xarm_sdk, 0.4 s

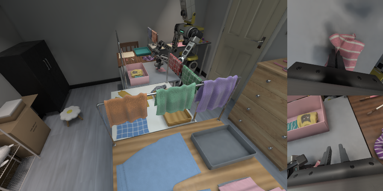R 443 -142 929, 64 0 -77, -1 -100 0, 24. L 394 19 796, -7 -14 -99, -99 -12 9, 3. Base. Camera 860 1454 1583, -12 -76 -64, -98 20 -6
right.set_servo_cartesian([443.2, -142.4, 929.3, 180.0, -39.7, -0.4])
right.set_gripper_position(187)
left.set_servo_cartesian([393.6, 19.2, 795.9, 175.0, -7.2, -82.6])
left.set_gripper_position(24)
base.move(0.0, 0.0, 0.0)

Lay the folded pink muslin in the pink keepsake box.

right.set_servo_cartesian([443.3, -142.4, 929.3, 180.0, -39.7, -0.4])
left.set_servo_cartesian([389.9, 19.5, 805.3, 176.1, -7.5, -82.8])
left.set_gripper_position(26)
